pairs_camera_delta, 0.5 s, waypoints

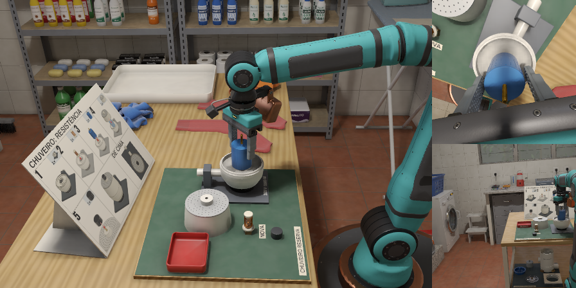R 70 13 1230, 3 85 53, -58 -42 70, 65. Camera 805, -3 -85 -53

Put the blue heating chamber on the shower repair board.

position x=+0 y=+0 z=+0 rotation rx=+0.3 ry=+8.1 rz=+4.9 grip=-48
